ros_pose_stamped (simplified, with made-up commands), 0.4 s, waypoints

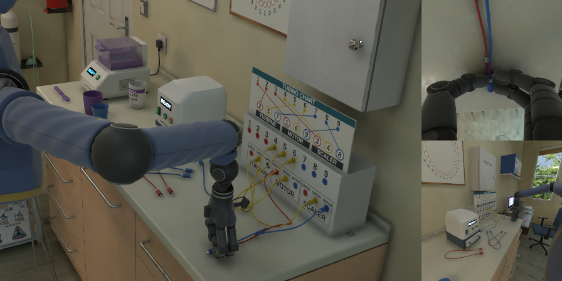R 612 -500 910, 0 1 -100, 2 -100 -1, 9, tips 0 -17 158, 15 14 159, -15 14 159. Base. Camera 79 -1747 1909, 33 84 -44, 94 -34 5
pose: {position: {x: 0.6119, y: -0.5000, z: 0.9101}, orientation: {x: -1.000, y: -0.012, z: 0.000, w: 0.003}}
gripper: {position: 0.0092}
thumb: {thumb_x: 0.0000, thumb_y: -0.0173, thumb_z: 0.1580}
index: {index_x: 0.0152, index_y: 0.0143, index_z: 0.1587}
middle: {middle_x: -0.0152, middle_y: 0.0145, middle_z: 0.1589}
base: {forward: 0.0000, left: 0.0000, turn_left: 0.000}

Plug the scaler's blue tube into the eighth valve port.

pose: {position: {x: 0.6120, y: -0.5000, z: 0.9100}, orientation: {x: -1.000, y: -0.013, z: -0.001, w: 0.003}}
gripper: {position: 0.0247}
thumb: {thumb_x: 0.0000, thumb_y: -0.0241, thumb_z: 0.1586}
index: {index_x: 0.0152, index_y: 0.0234, index_z: 0.1598}
middle: {middle_x: -0.0152, middle_y: 0.0232, middle_z: 0.1604}
base: {forward: -0.0001, left: 0.0000, turn_left: 0.000}
